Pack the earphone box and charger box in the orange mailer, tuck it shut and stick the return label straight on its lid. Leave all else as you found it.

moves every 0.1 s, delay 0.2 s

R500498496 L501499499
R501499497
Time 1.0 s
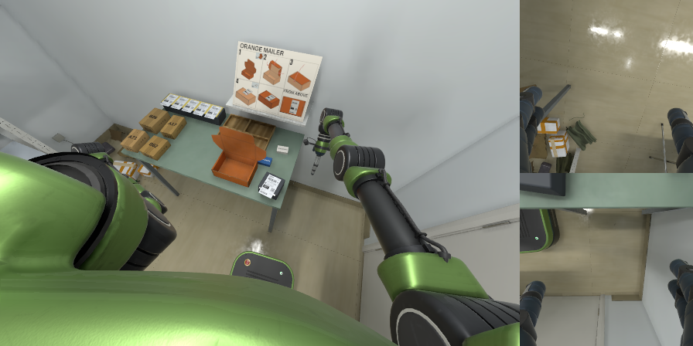C560 R576690376500600500527500596126t500425646i512574647m488574647e571604312 L339691330500600500473500404126t500575645i512426647m488426647e411641292

R501503498502502499500e500505498
R503510500504506498500e500514492
R504519501507510497500e500528486
R506526502510514496500
R506530501512518496500
R507532498513521496500
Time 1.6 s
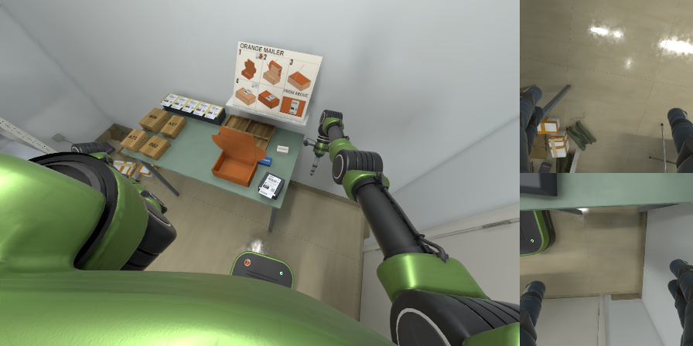C560 R577695377503600505535495594126t500425646i512574647m488574647e571612308 L339691331500600500473500404126t500575645i512426647m488426647e411641292

R506531495514524497500
R506528491514525498500
R505524488514524499500
R503518485512523500500
R502513484510520501500
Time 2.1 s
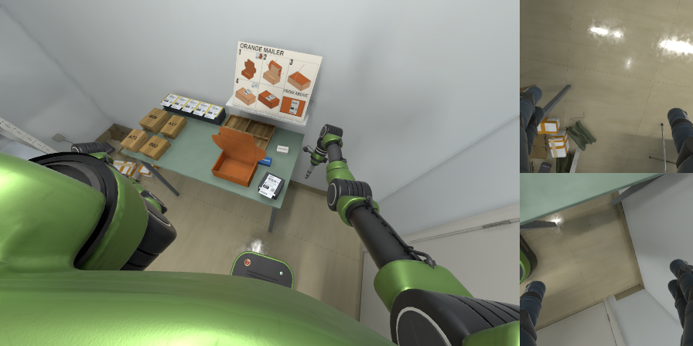C560 R580709376514597522565474572126t500425646i512574647m488574647e571633292 L339691331500600500473500404126t500575645i512426647m488426647e411641293

R501509486508516501500
R501506489506511501500
R501503493
hold
R501499498501501500500
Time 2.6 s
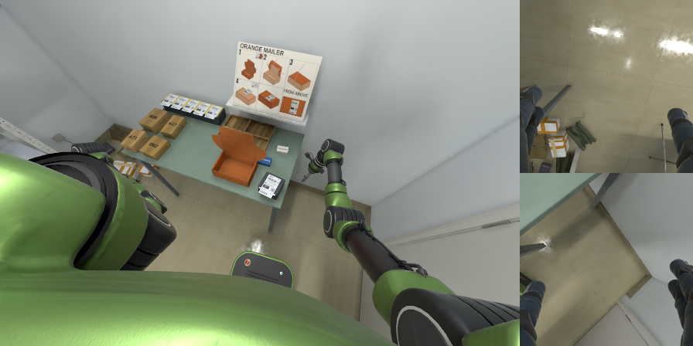C560 R580713372518594529579468552126t500425646i512574647m488574647e570643280 L339691331500600500473500404126t500575645i512426647m488426647e411641293

hold
hold
hold
hold
hold
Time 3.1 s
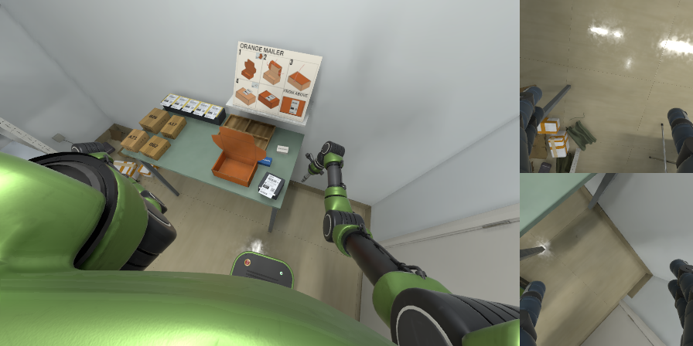C560 R580713371519594530579468551126t500425646i512574647m488574647e570644279 L339691331500600500473500404126t500575645i512426647m488426647e411641293

R501499498
hold
hold
R501499498
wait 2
L505500502502504499500t500491500i500509500m500509500
L511501507504510498500t500488500i500512500m500512500
L521503515508519496500t500489500i500511500m500511500
L530504522511526495500t500489499i500511499m500511499
L539503527514532494500t500489500i500511500m500511500
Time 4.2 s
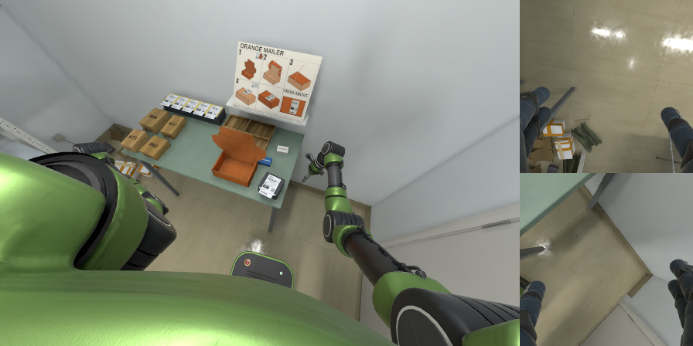C560 R581713371519594530579468551126t500425646i512574647m488574647e570644278 L342691333503600504463504407110t500564646i512437647m488437647e413643292

L546502530516535493500t500489500i500511500m500511500
L551499530516536492500t500488500i500512500m500512500
L553498530516536492500t500488500i500512500m500512500
L555497529517536493500t500489500i500512500m500512500
L556496528517535493500t500488500i500512500m500512500
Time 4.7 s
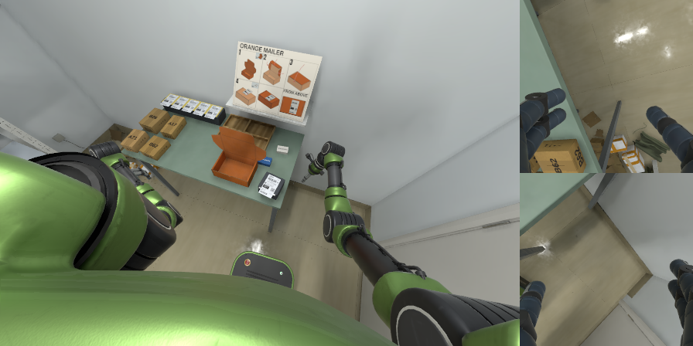C560 R580713371519594530579468551126t500425646i512574647m488574647e569644279 L362692347519596520425527440077t500548646i512454647m488454647e424650286

L556496526518534495500t500488500i500512500m500512500
L552495524517532496500t500488500i500512500m500512500
L542497519514525497500t500488500i500512500m500512500
L530497513511518498500t500488500i500512500m500512500
L517498507507510498500t500496499i500503499m500503499
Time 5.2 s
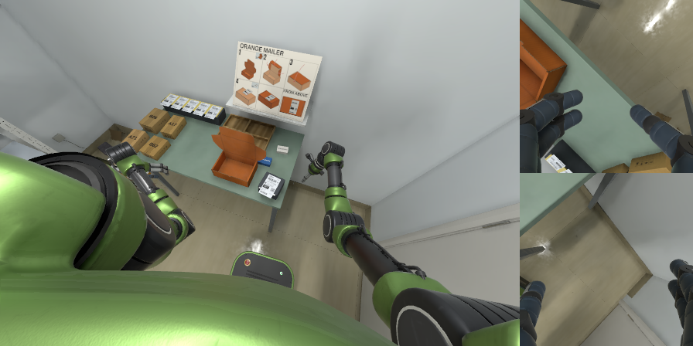C560 R580713371519594530579468551126t500425646i512574647m488574647e569644279 L386691359539588528410542493039t500529646i512472647m488472647e434655281

Lt500488496i500509497m500509497
Lt500498500i500502500m500502500
L501499498500500500500t500489497i500508498m500508498
Lt500502502i500500502m500500502
Lt500496499i500503500m500503500
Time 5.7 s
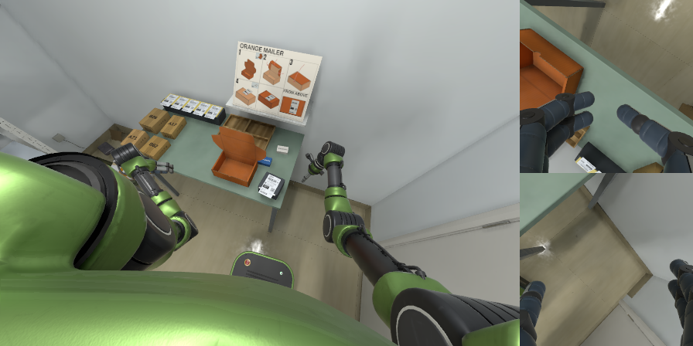C560 R580713371519594530579468551126t500425646i512574647m488574647e569644279 L389691361542586529410544501023t500520644i512480646m488480646e435655280

Lt500505502i500498501m500498501
Lt500503501
hold
L501498498
hold
hold
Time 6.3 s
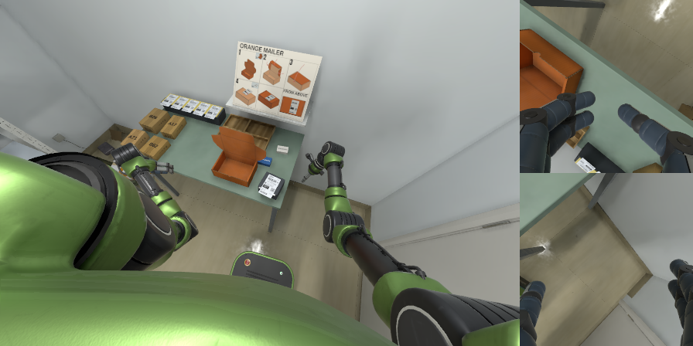C560 R580713371519594530579468551126t500425646i512574647m488574647e569644279 L389691360542586529410544501024t500521645i512480646m488480646e435655280

hold
hold
B503506501
B509516501
B515528502
B521538503
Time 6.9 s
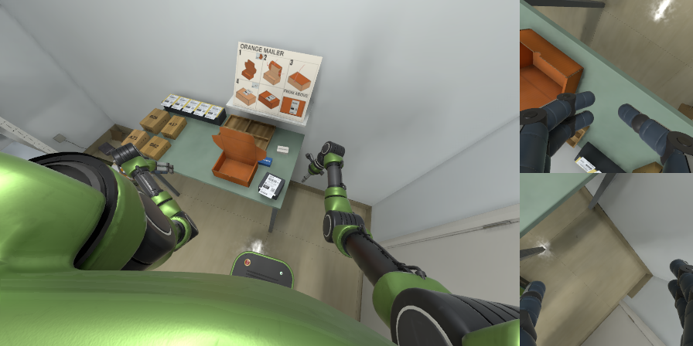C559 R579713372518594530580468551126t500425646i512574647m488574647e568644280 L388689361541586529410543501024t500521645i512480646m488480646e433656281

B525546505
B529553505
B531556505
B531557505
B530555505
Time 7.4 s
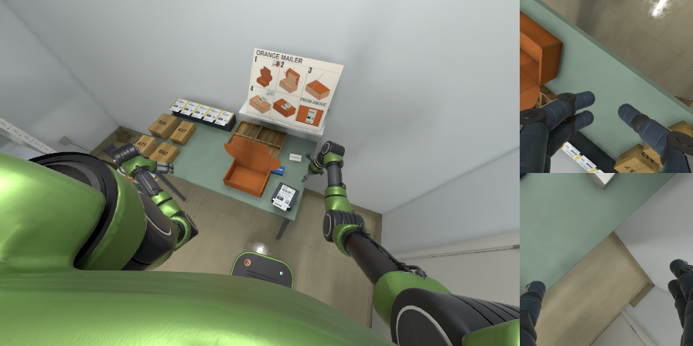C560 R580713371519594530579468551126t500425646i512574647m488574647e570644279 L389691360542586529410544501025t500521645i512480646m488480646e435655279

B528552505
B525545504
B520536504
B514526503
B508515502
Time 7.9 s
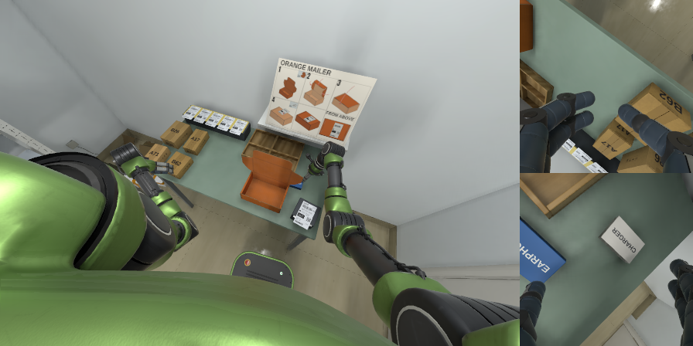C560 R581713370519594530579468551126t500425646i512574647m488574647e571644277 L390691359542586529410544501025t500521645i512480646m488480646e437655278

hold
hold
hold
hold
hold
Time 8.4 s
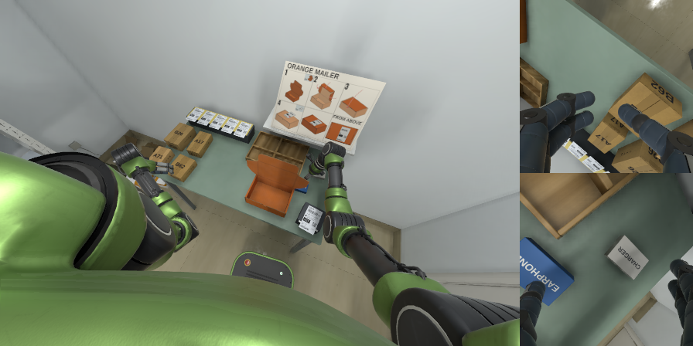C560 R580713371519594530580468551126t500425646i512574647m488574647e569644279 L389690360542586529410543501025t500521645i512480646m488480646e435656280

hold
hold
hold
hold
hold
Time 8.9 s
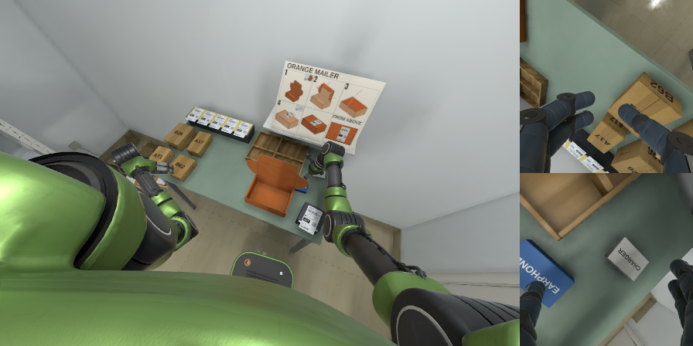C560 R580713371519594530579468551126t500425646i512574647m488574647e570644278 L389691360542586529410544501025t500521645i512480646m488480646e436655279

hold
hold
R496500499499504501500t500503500i500497500m500497500 L506499504502504500500
R492501497498510503500t500505500i500495500m500495500 L514499508506509500500
R486503494496518506500 L528498515511517500500
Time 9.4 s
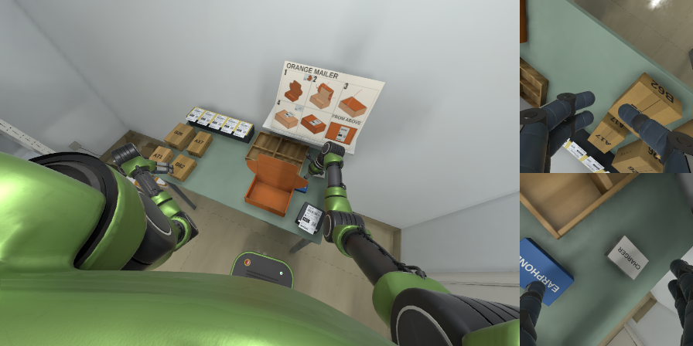C560 R580713371519594529580468551126t500426646i512573647m488573647e569644279 L389690361542586529410544502025t500521645i512480646m488480646e435655280

R481505491494525508500t500506502i500496501m500496501 L540496519515524500500
R478506489493531510500t500501500i500499500m500499500 L551494522518528500500
R476506488492534511500 L557493522520531500500
R477506487491535512500m500501499 L560492522522531500500
R477505487491535512500 L560492521523530500500
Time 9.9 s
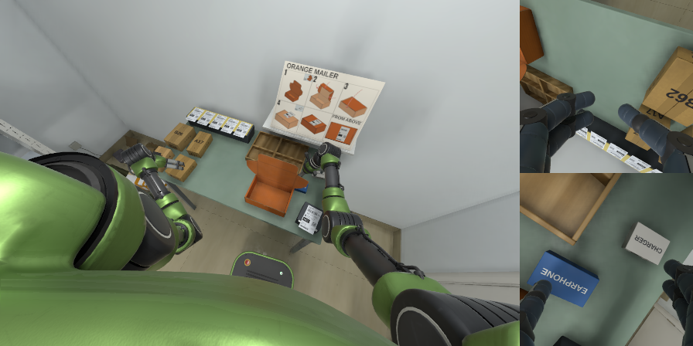C560 R572715368516598514596481520119t500431646i512568647m488568647e568645278 L406689369552580530417539540025t500521645i512480646m488480646e440657276

R478505487491533512500 L561491520523529501500
R479505488491531512500 L561491519523528501500
R484504490493525510500 L559491518523527502500
R489503493495518507500 L556491516522524502500
R494501495497510504500 L545493512518519501500
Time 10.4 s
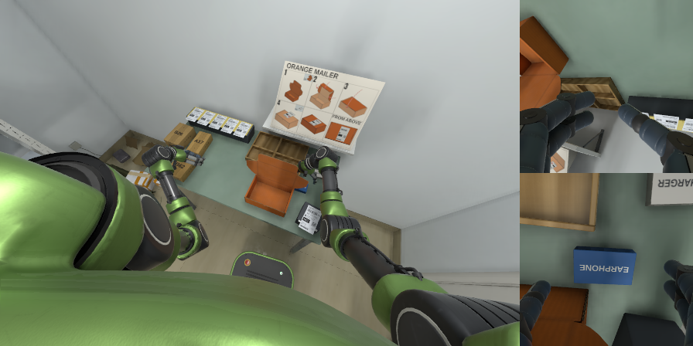C560 R561718362500600495596498471121t500431646i512568647m488569646e567646275 L435685379565571529447514584025t500521645i512480646m488480646e446659272

L533494508514513501500
L518497504508507500500
L508498501
hold
hold
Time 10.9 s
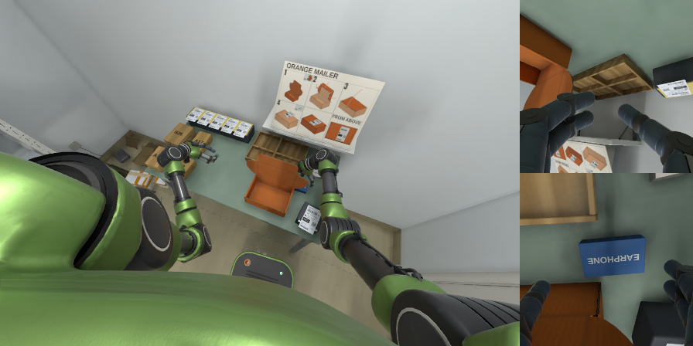C560 R560718362498600493594500465121t500431646i512568647m488569646e567647274 L446684382568567529461500592025t500521645i512480646m488480646e448659271

R503504499
R507509500
R510518500
R510524500
R507528499
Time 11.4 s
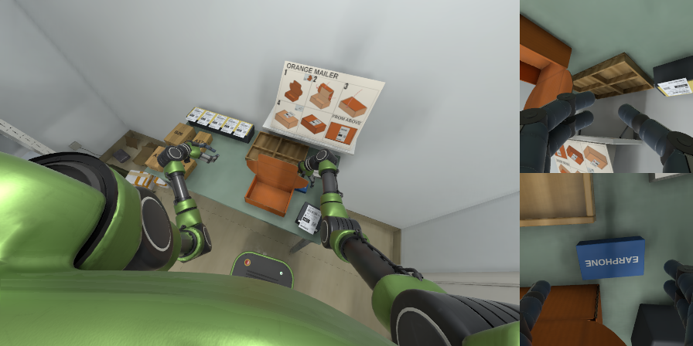C560 R562722362498600493594500465121t500431646i512568647m488569646e568646276 L446684382568567529461500592025t500521645i512480646m488480646e448659271

R503528498
R501525497
R500520498t500503499i500497499m500495500
R500514498t500511499i500489499m500487500
R500508498t500511500i500489500
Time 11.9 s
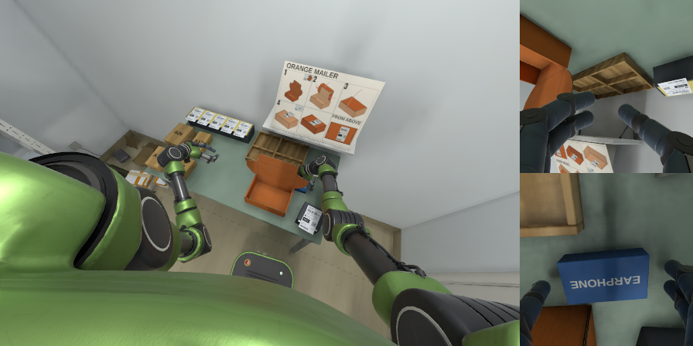C560 R563733362498600493594500465119t500431646i512567647m488568646e569643280 L446684382568567529461500592025t500521645i512480646m488480646e448659271

Rt500512500i500488500m500488500
R500501498t500509500i500494500m500495500
Rt500507501i500495501m500495501
Rt500513501i500490501m500490501
Rt500521500i500483501m500483501
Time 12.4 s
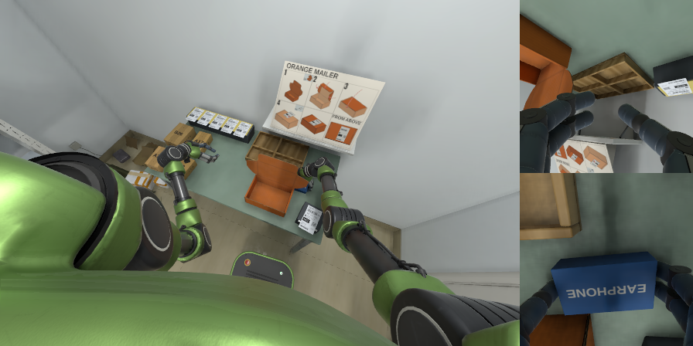C560 R563735362498600493594500465090t500447646i512553647m488553647e569642282 L446684382568567529461500592025t500521645i512480646m488480646e448659271

Rt500522499i500482500m500482500
Rt500524498i500480499m500480499
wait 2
R500498498
R501492499
R501485499
R501474501
R501467501
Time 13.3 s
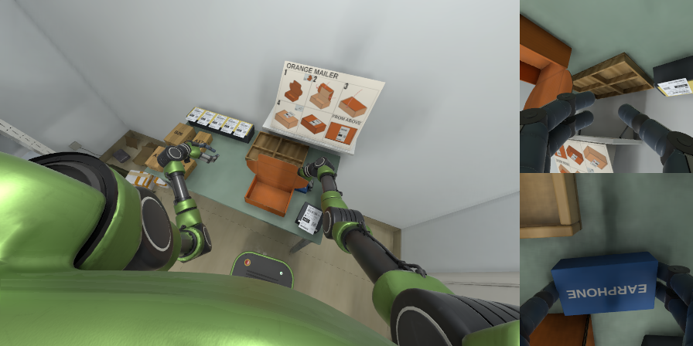C560 R563733361498600493594500465089t500447645i512553647m488553647e569643280 L446684382568567529461500592025t500521645i512480646m488480646e448659271

R501468501
R502473500
R506480498500502500500
R511483496501505500500
R521479492502510500500
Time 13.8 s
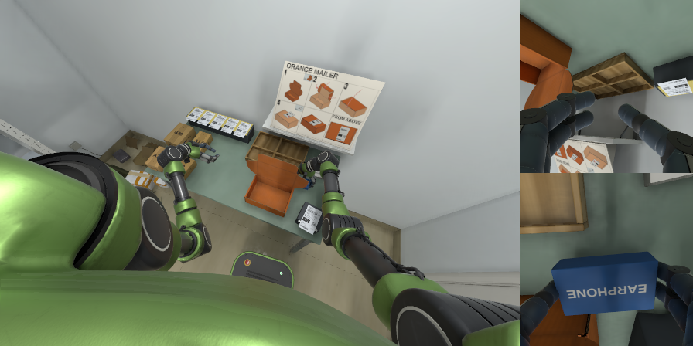C560 R565721362498600494593500464089t500447645i512553647m488553647e568646276 L446684382568567529461500592025t500521645i512480646m488480646e448659271

R529473487503514500500
R535466481503517499500
R536461476503519499500
R533457471502521499500
R529456467501521499500
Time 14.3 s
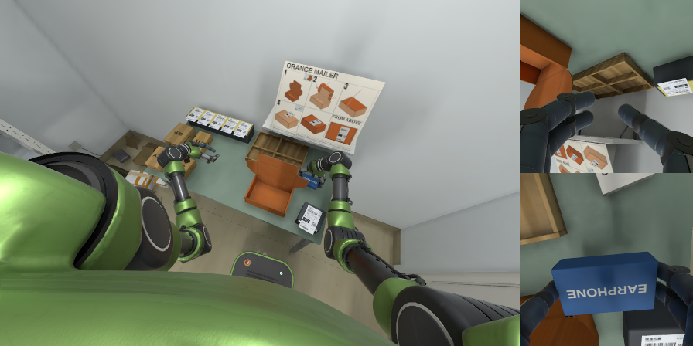C560 R576710357498600498584501447089t500447645i512553647m488553647e570652264 L446684382568567529461500592025t500521645i512480646m488480646e448659271

R522456461500519499500
R516457455499517500500
R508459449499513501500
R502462444500508502500
R495466442500503503500
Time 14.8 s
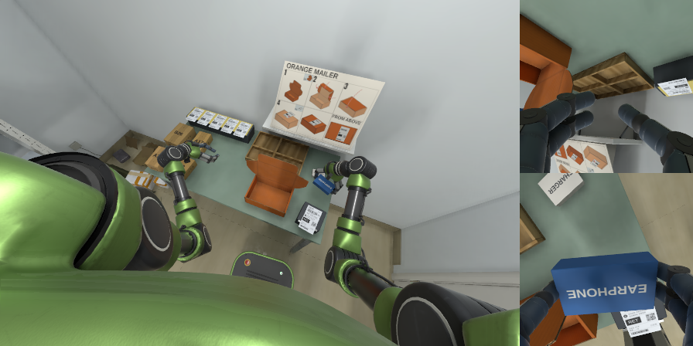C560 R585691340498600500567502425089t500447645i512553647m488553647e568657248 L446684382568567529461500592025t500521645i512480646m488480646e448659271

R491470444501499503500
R491477454501497503500
R492485467500496502500
R495492482
hold
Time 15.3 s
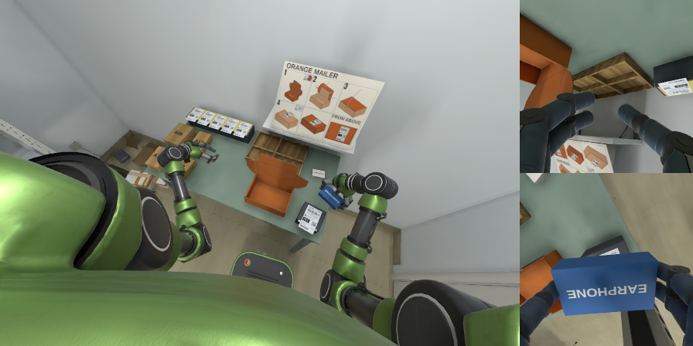C560 R582679319494600502566506425089t500447645i512553647m488553647e563660234 L446683383568567529461500592025t500521645i512480646m488480646e448659272

hold
hold
hold
B500501500
B500508500
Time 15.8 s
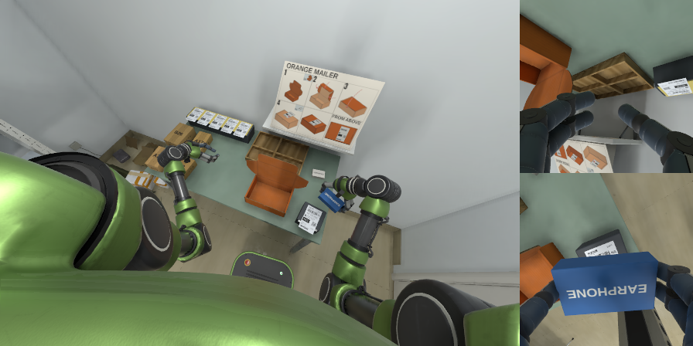C560 R581679317493600501567505426089t500447645i512553647m488553647e563660233 L446684382568567529461500592025t500521645i512480646m488480646e448659271

B501522499
B502536498
B503546498
B503550499
B502548499
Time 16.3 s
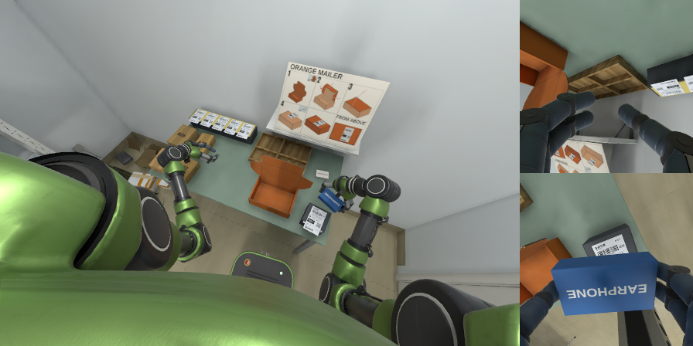C560 R580679318493600501567506426089t500447645i512553647m488553647e564660233 L445683383568567529461500592025t500521645i512480646m488480646e449659271

B502538499
R505500496 B501524499
R508501495501500501500
hold
hold
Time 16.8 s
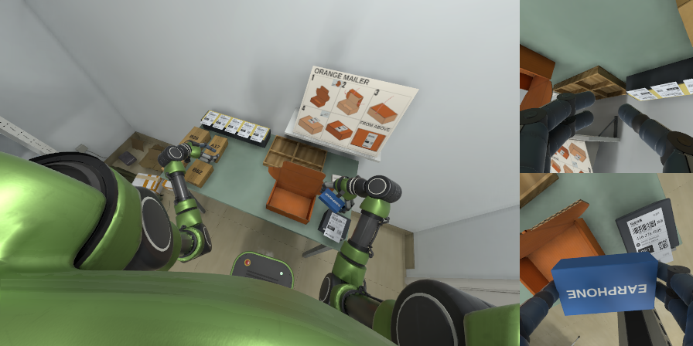C560 R584678316494600501567505426089t500447645i512553647m488553647e566660232 L448684382569567529461500592025t500521645i512480646m488480646e451659270

hold
hold
hold
hold
hold
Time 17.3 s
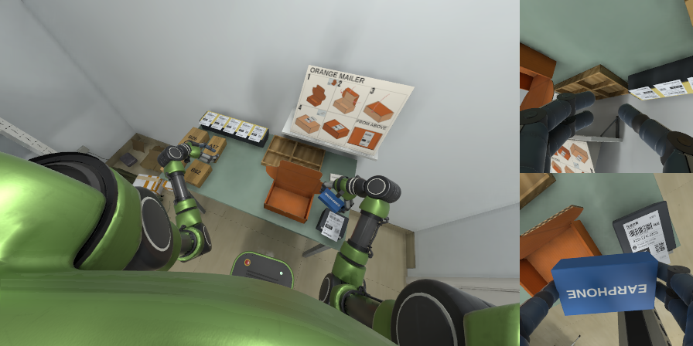C560 R581679317493600501567506426089t500447645i512553647m488553647e563660232 L446684382568567529461500592025t500521645i512480646m488480646e448659271

hold
hold
R501502499 L501502499
R499509499e500509501 L499509499e500509501
R499518499e500518500 L499518499e500518501
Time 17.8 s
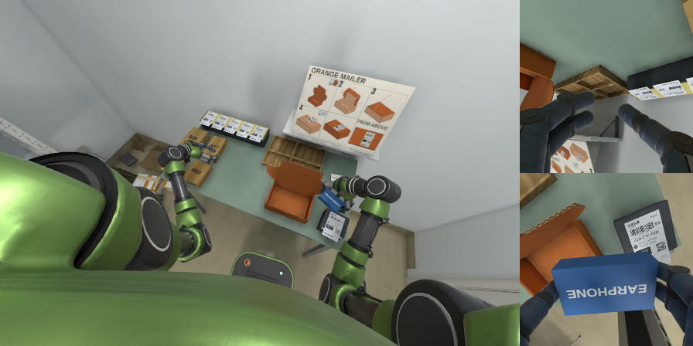C560 R581679317493600502567506426089t500447645i512553647m488553647e562660233 L446684383568567529461500592025t500521645i512480646m488480646e448659271

R499527499e500525500 L499527499e500525500
R500529499e500526499 L500529499e500526500
R501529499e500526499 L501529499e500526500
R501526499e500526500 L501526499e500526500
R501525499e500526501 L501525499e500526500
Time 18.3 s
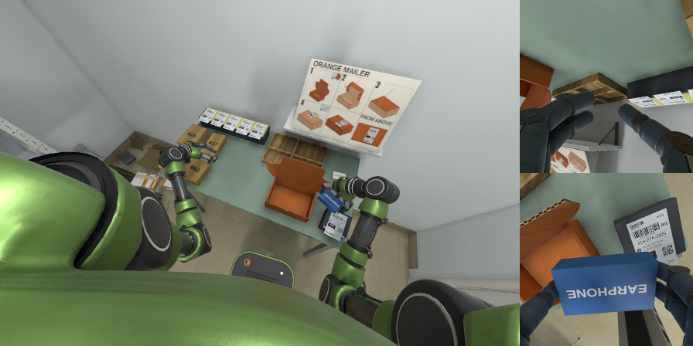C560 R581680317493600501567506426089t500447645i512553647m488553647e563660232 L446685382568567529461500592025t500521645i512480646m488480646e448659271

R500524499e501526501 L500524499e500526501
R500521499e501526502 L500521499e500526501
R500514499e502522504 L500514499e499522501
hold
L500501499
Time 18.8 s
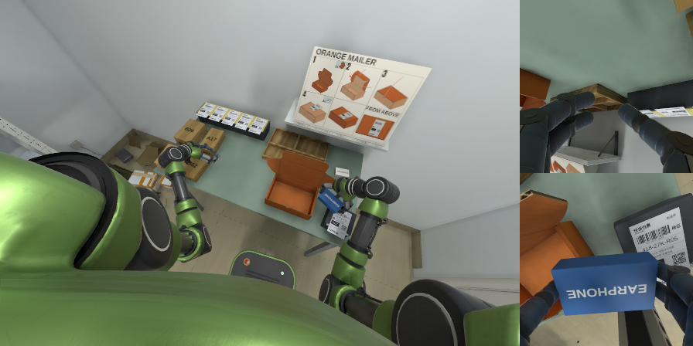C560 R581679317493600502567506426089t500447645i512553647m488553647e563660232 L446684383568567529461500592025t500521645i512480646m488480646e448659271

hold
hold
hold
hold
R497500499501495500500
R494501500502490499500
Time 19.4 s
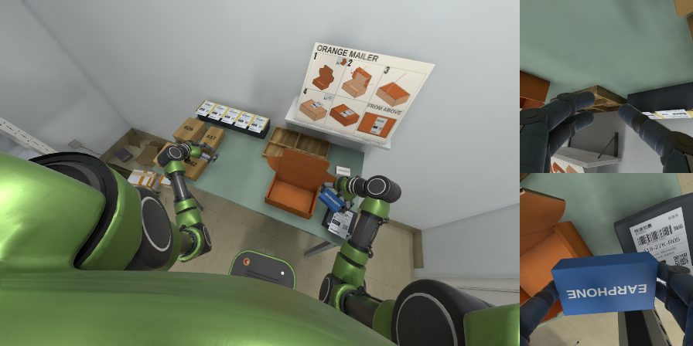C560 R582679317493600502567506426089t500447645i512553647m488553647e563660233 L446683383568567529461500592025t500521645i512480646m488480646e448659271

R484504501504481498500
R474507502507474498500
R461510504509471497500
R452512506510473497500
R445515510508480496500
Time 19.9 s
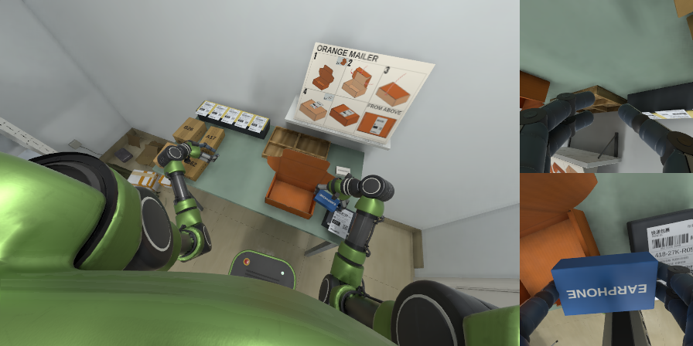C560 R571681319495600508587508451089t500447645i512553647m488553647e562660231 L446683383568567529461500592025t500521645i512480646m488480646e448659271

R442517514505488496500
R445517520501495496500
R450516523498500496500
R461512522496503496500
R472508517496504497500
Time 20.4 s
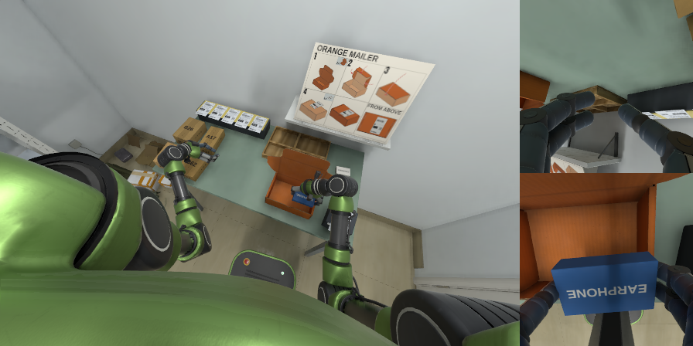C560 R550688326500599512594504465089t500447645i512553647m488553647e561660231 L446683383568567529461500592025t500521645i512480646m488480646e448659272

R485503510
R493501503
hold
hold
R501499499
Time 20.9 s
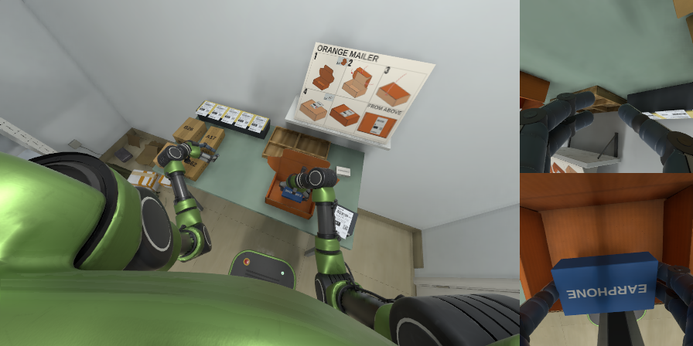C560 R543690330503600508592500462089t500447645i512553647m488553647e560660236 L446684382568567529461500592025t500521645i512480646m488480646e448659271

hold
hold
hold
R500499500
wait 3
R501506499
R501513499499500500500
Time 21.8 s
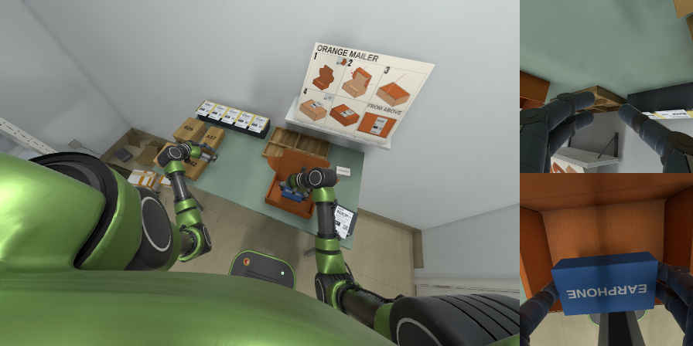C560 R543690330503600508592500462089t500447645i512553647m488553647e560660237 L446683383568567529461500592025t500521645i512480646m488480646e448659271

R501526498497500501500
R500534497496499502500
R500539497495499502500
R500538496494500502500
R500533497494500502500
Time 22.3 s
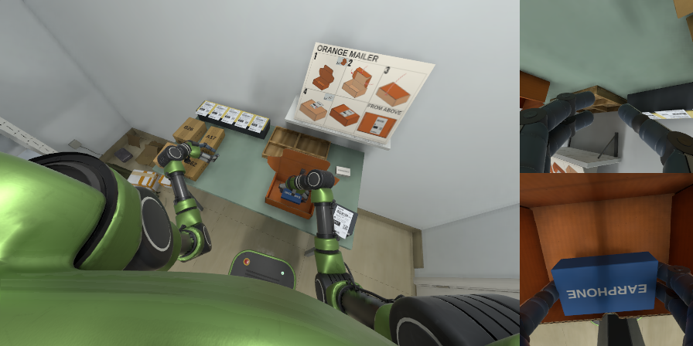C560 R543700330502600504593500462089t500447645i512553647m488553647e560660236 L446684383568567529461500592025t500521645i512480646m488480646e448659271

R500526496495500502500t500518500i500486500m500486500
R500518498t500506500i500495500m500495500
R500511498499500501500t500499500i500501500m500501500
Rt500498500i500502500m500502500
Rt500497500i500503500m500503500
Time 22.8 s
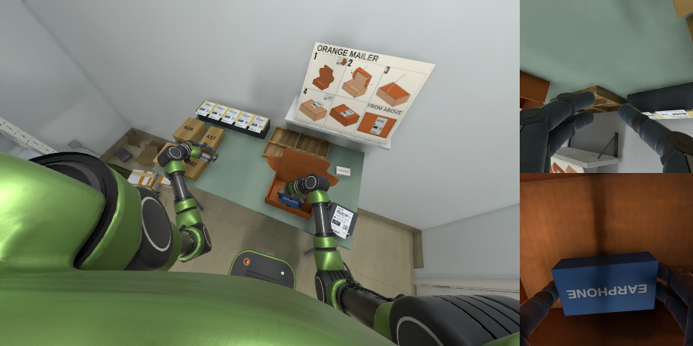C560 R543712329499600497593500462091t500446645i512554646m488554646e560660238 L446684382568567529461500592025t500521645i512480646m488480646e448659271

Rt500496500i500504500m500504500
Rt500489500i500509500m500509500
R500495499t500492500i500507500m500507500
R501489499501500500500
R501478500503500499500t500499500
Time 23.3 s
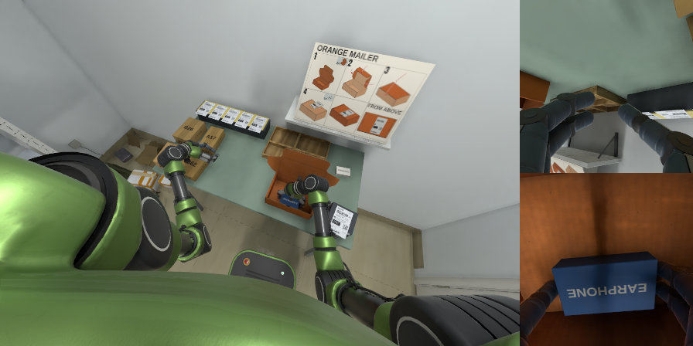C560 R543713329499600497593500462106t500438645i512561647m488561647e560660238 L446684383568567529461500592025t500521645i512480646m488480646e448659271

R501468501505500498500
R501457502507500497500
R502453502508500497500
R502458502506500498500
R503469500504500498500t500505500i500496500m500496500
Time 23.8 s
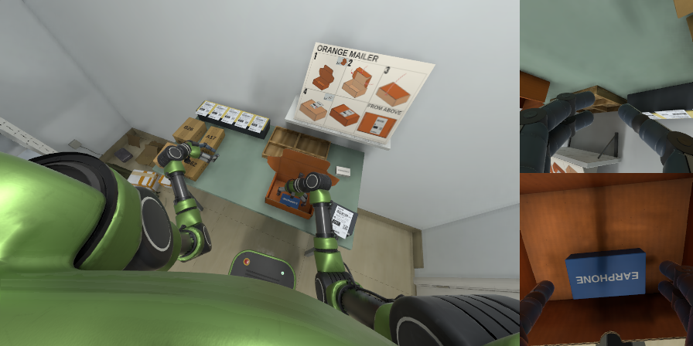C560 R543701330501600503593500462111t500435645i512563647m488563647e560660236 L446684383568567529461500592025t500521645i512480646m488480646e448659271

R508481497t500507502i500496501m500495501
R517490491502499498500t500504500i500497500m500497500
R533494484503498498500t500504501i500497501m500497501
R547494477504497497500t500509501i500494501m500494501
R559493474505496496500t500502500i500499500m500499500
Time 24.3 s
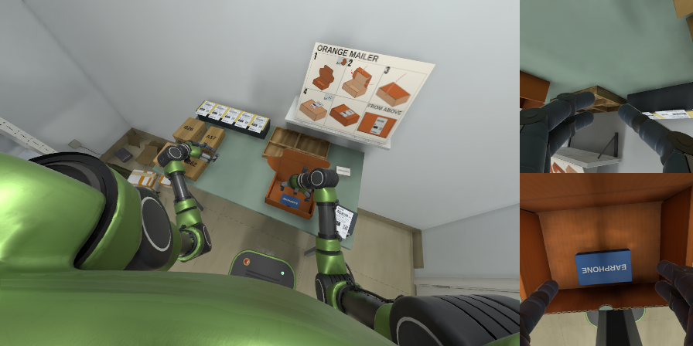C560 R547690329504600509593500463102t500440646i512560647m488559647e561660234 L446684382568567529461500592025t500521645i512480646m488480646e448659271

R564493473506495496500t500506500i500496500m500496500
R567495477507495495500t500495499i500502499m500503499
R569497482507495495500m500502499
R571499490508495495500
R571501498508494495500
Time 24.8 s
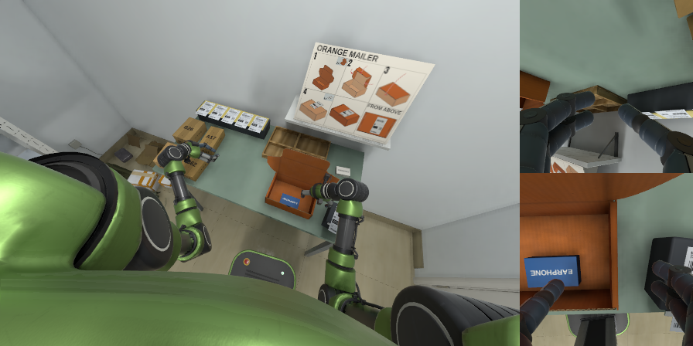C560 R572688320508598518595498469095t500444646i512556647m488556647e560660226 L446683383568567529461500592025t500521645i512480646m488480646e448659272

R570504508508495496500
R569506516508495496500
R565509526509496497500
R561510534510497498500
R553510543510498498500
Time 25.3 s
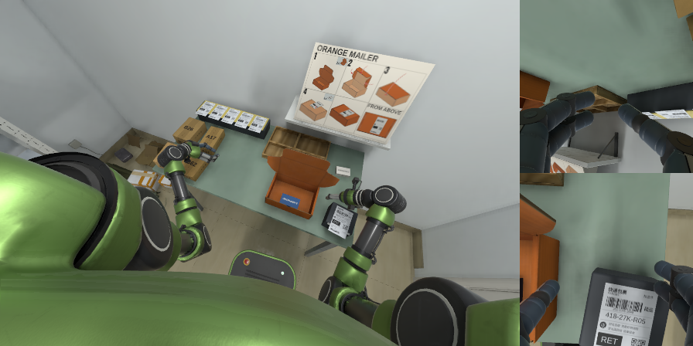C560 R605689323511594532597496477100t500441646i512558647m488558646e566660234 L446683383568567529461500592025t500521645i512480646m488480646e448659272

R545510550510499498500
R532511557510500498500
R521512561510500499500
R506513563509501500500
R496512560508501500500
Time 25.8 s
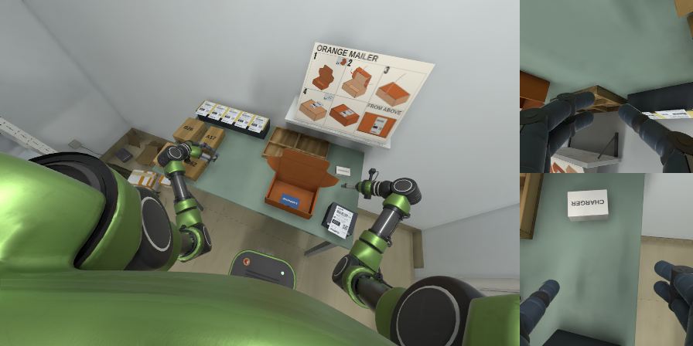C560 R622694342512589544598498478100t500441646i512558647m488558646e579656250 L446683383568567529461500592025t500521645i512480646m488480646e448659271

R490510548506502500500
R490507534505501499500
R492504519503501500500
hold
hold
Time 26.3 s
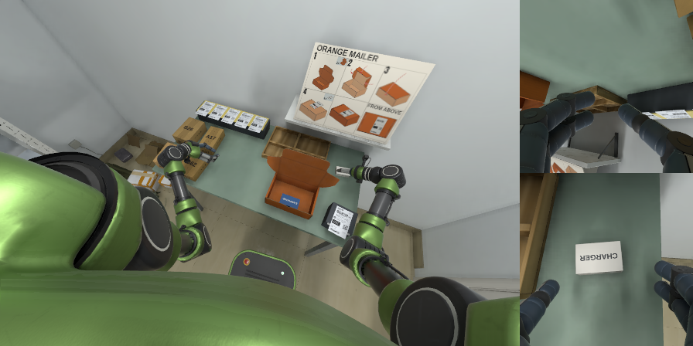C560 R621699364513584552597500477100t500441646i512558647m488558646e582652259 L446684382568567529461500592025t500521645i512480646m488480646e448659271

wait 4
R499499499
hold
R499499499
hold
hold
R500502501
R501507504
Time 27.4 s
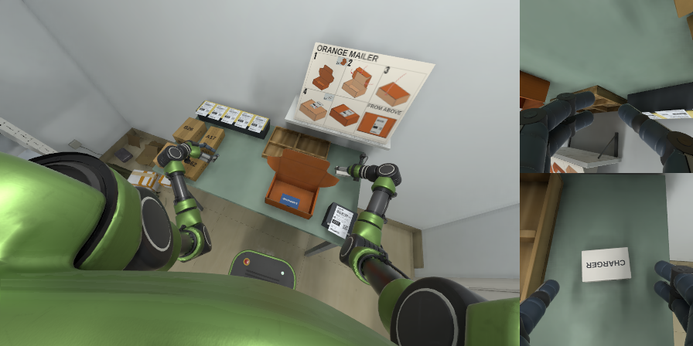C560 R620699365513584553597500476100t500441646i512558647m488558646e582652260 L446683382568567529461500592025t500521645i512480646m488480646e448659271

R501514508
R502520511
R503524514500501499500
R503525514
R503522513
